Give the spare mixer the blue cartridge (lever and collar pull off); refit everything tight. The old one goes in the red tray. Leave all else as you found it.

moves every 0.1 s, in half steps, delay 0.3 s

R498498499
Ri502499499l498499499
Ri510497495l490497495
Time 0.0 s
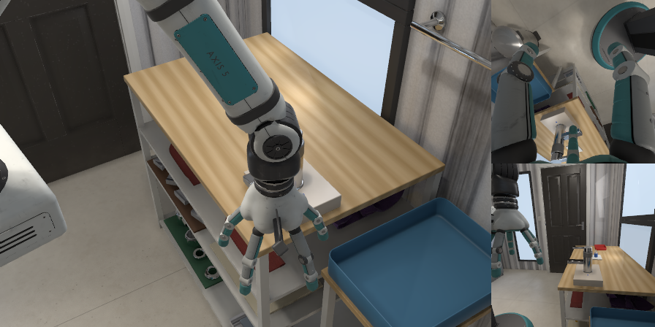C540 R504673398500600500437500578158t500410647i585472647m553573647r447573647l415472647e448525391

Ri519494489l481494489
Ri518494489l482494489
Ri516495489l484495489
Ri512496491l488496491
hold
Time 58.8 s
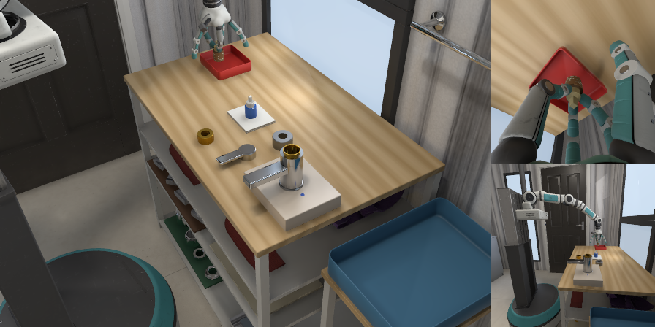C540 R466713651503600504469497595017t500484646i588472645m511514646r491513646l411471645e413597577

R499510497i499500500
Rm500501500r500501500
Rt500499500m500501500
Rt500497499m501502499r498502499
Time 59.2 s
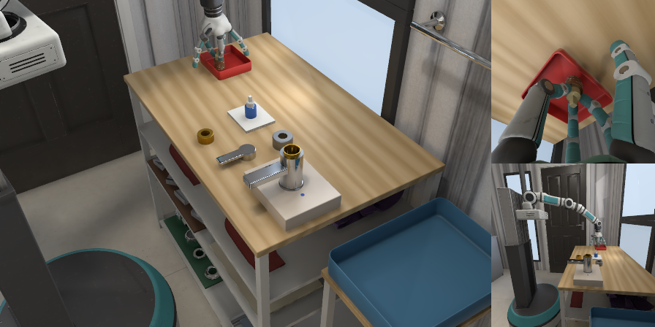C540 R466719651503600504469497595021t500482646i588472646m512515647r490515647l411471645e412604577

Rt500493499i508497496m503505499r495506499l492497496
Rt500493500i513496493m503505500l485495491
R499492497t500498501i513496492m501502501r498502501l485495491
R499474497t500498501i513496492m502503501r498503501l487496491
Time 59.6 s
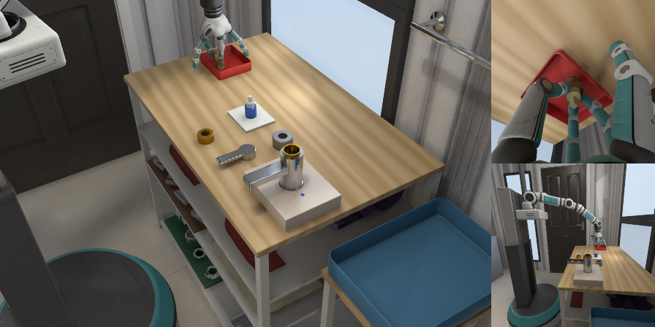C540 R466719651503600504469497595026t500478646i589471645m513517646r488517646l410471645e412604577

R499456497t500496500i510496493m502503500r498503500l490497492
R500450493t500496500i509497493l492497494
R501456484i506498494r498502500
R511468464l497499497
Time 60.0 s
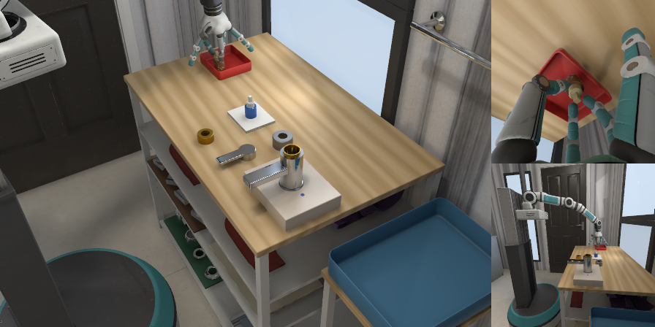C540 R466715651503600504469497595037t500474646i606466635m516521647r485521647l393465634e413599577

R521480442i503499497
R530486414497500501500i502499499l498499498
R537486394l496499496
R539488384497500501500l496499497
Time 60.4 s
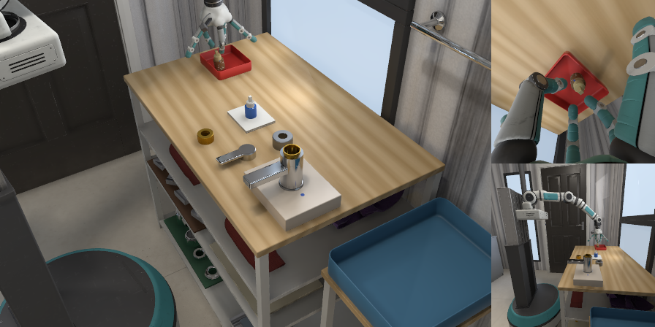C540 R469708644503600504469497595041t500471646i612464630m517523646r483523646l390464631e415586575

R541490380496500502500
R543492379l499500499
R543494379498500503500
R541496380
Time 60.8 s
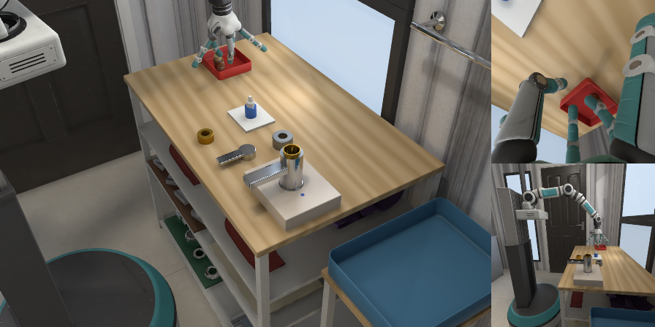C540 R477706620502600502469498595041t500471646i613463629m517523646r483523646l387464629e422573566

R540498386497500501500
R536500399497500501500
R530502414
R523506431497500501500
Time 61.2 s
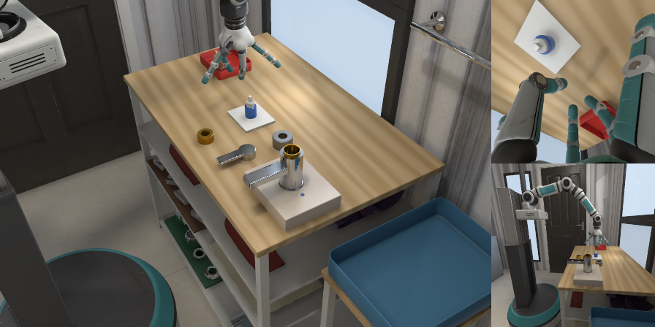C540 R486705594501600501469499595041t500471646i613463629m517523646r483523646l387464629e430567554

R515508450
R508504474
R501500491
hold
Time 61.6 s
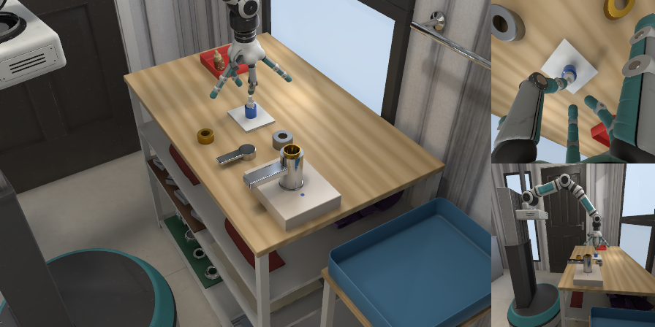C540 R492707579500600500469500595041t500471646i613463629m517523646r483523646l387464629e434566546

R498498499
hold
hold
R499500497
R502500497
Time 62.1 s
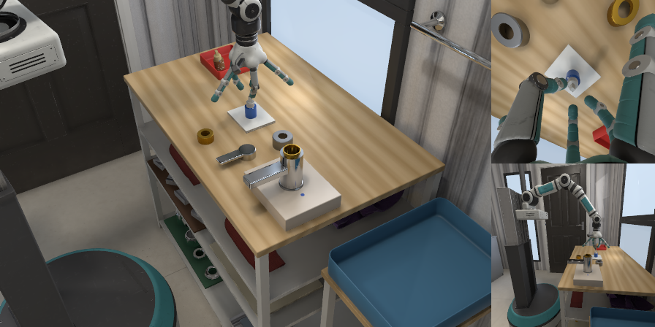C540 R492707578500600500469500595041t500471646i613463629m517523646r483523646l387464629e434566546

hold
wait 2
R497512501
R499528502
R499538502
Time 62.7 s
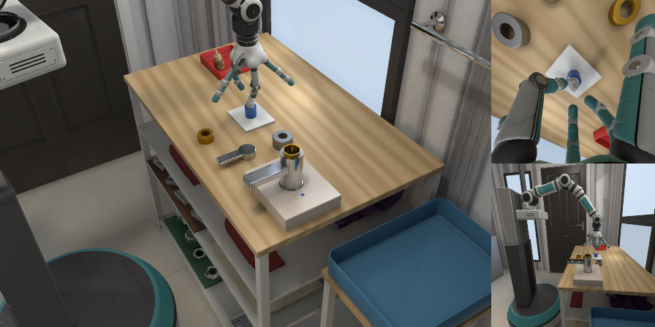C540 R493707577500600500469500595041t500471646i613463629m517523646r483523646l387464629e434567546

R500538500t500501500m499499500r501499500
R498532499t500505500m497496500r503496500
R499522497t500508500m495493500r505493500
R498510499t500510500m494491500r506491500
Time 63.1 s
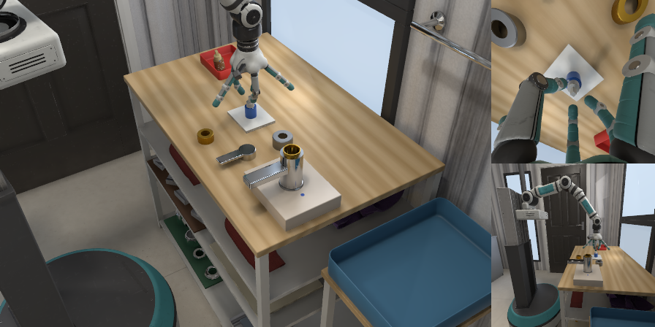C540 R493714578500600500469500595041t500471646i613463629m517523646r483523646l387464629e436573547

R498502499t500510500m494491500r507491500
Rt500509496i499501501m495493496r505493496l502500502
Rt500521487i497501503m488484488r512484488l505501505
Rt500531476i494502505m482477479r517477479l506502505
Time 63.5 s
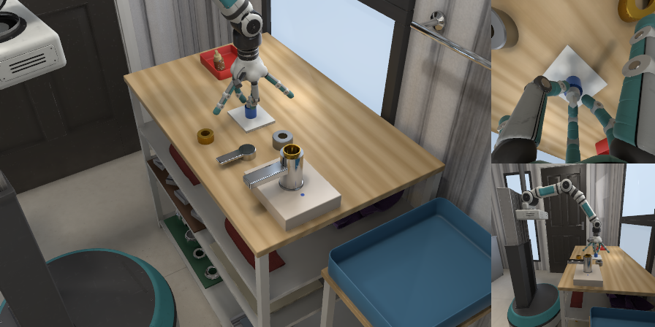C540 R493718578500600500469500595024t500480647i613463629m512516647r488516647l387464629e436576547

Rt500531475i494502505m482476479r517477479l506502505
Rt500531474i494502505m482476478r518476478l506502505
Rt500531475i494502505m482475478l506502505
R499494497t500530476i494502505l506502505
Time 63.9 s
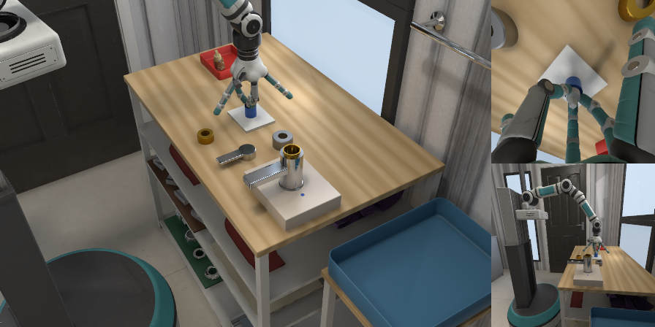C540 R493718578500600500469500595017t500484645i609465633m510514646r490513646l392465633e436576547

R499478497i494502504m481475477l506502504
R500458493l503501502
R507440473
R512430450i496501502l503501502
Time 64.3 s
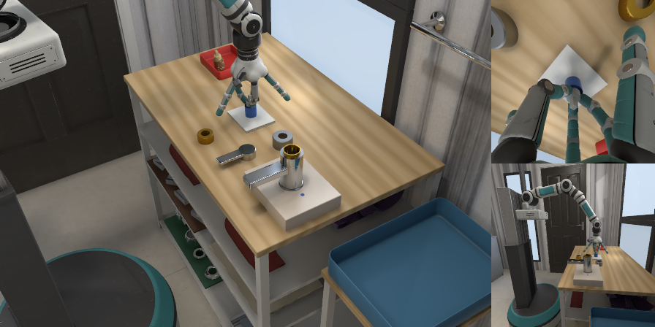C540 R493717578500600500469500595017t500485644i602467638m510514646r490514646l398467639e436574547

R520430426i495502503
R525434408
R529440398i495502502r519475477
R531446395
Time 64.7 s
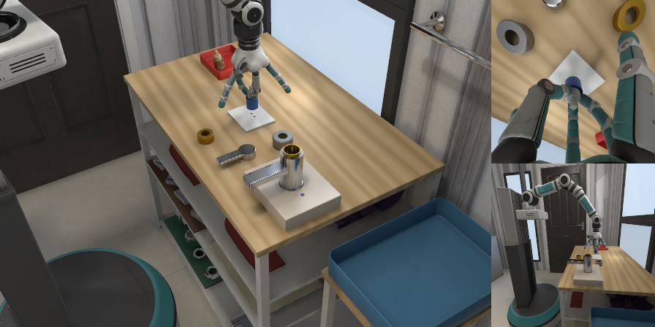C540 R495704571501600500469500595017t500485644i597468641m510514646r490514646l402468641e435562540

R531452392i497501501
R529456391499498502500i498501501
R530460390
R532464391
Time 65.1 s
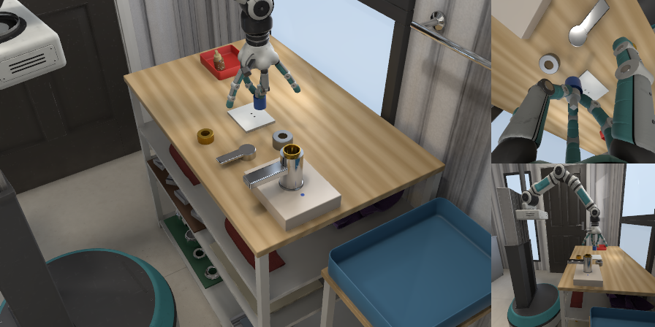C540 R501692549500600500469500595017t500485644i591471644m510514646r490514646l404469642e436553527

R530466390
R530468390
R530474394
R525480403
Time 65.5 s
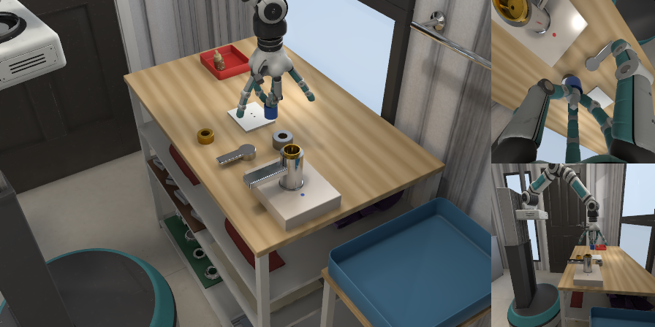C540 R508684525500600500468500595017t500485644i590471645m510514646r490514646l404469642e436550513

R522488418
R517494434
R510504454
R506512470
